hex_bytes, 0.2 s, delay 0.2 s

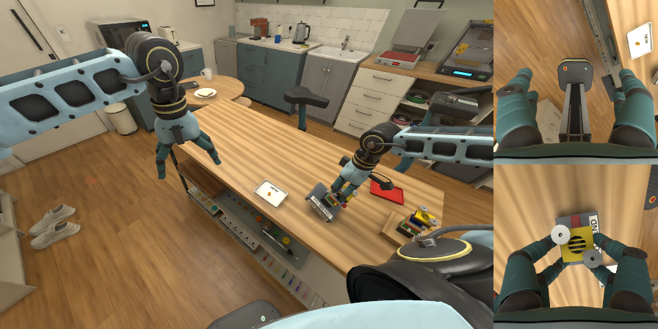R 326 472 337, 0 100 1, -80 0 -60, 40, tips 19 -27 131, 19 29 131, -19 18 131, -19 -16 131. L -141 294 296, 0 100 0, 94 0 35, 112, tips 19 66 131, 19 -66 131, -19 -66 131, -19 66 131. Base. Camera 606, 0 71 70, 100 0 0

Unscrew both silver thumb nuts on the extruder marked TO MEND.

7FD7E87FC8008036C0D1E7FE8287EE8007B57AB8007ED7FE80082D7CC800800800800800800000800800800800800800800800800800800800800800800
